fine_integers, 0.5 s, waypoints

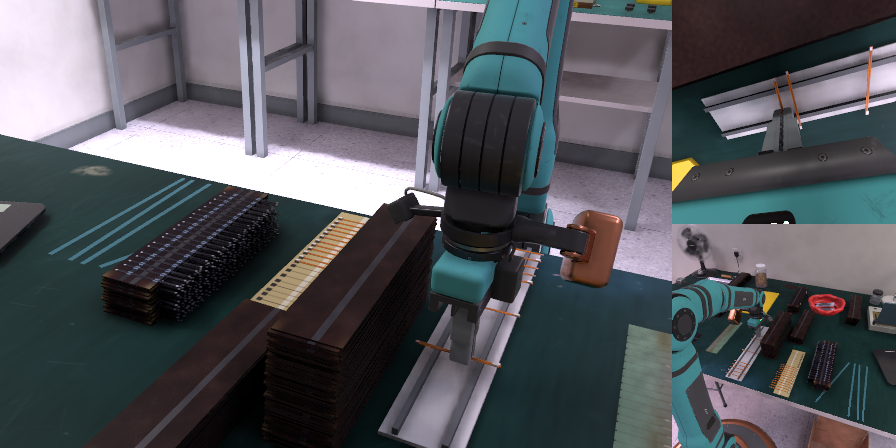R 602 19 37, 0 0 -100, -100 10 0, 2. Camera 1165 100 470, -82 -33 -47, -37 93 1
60173,1950,3727,-21105,23259,-19,208

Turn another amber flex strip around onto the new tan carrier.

57205,227,13514,-10118,29748,-34,8
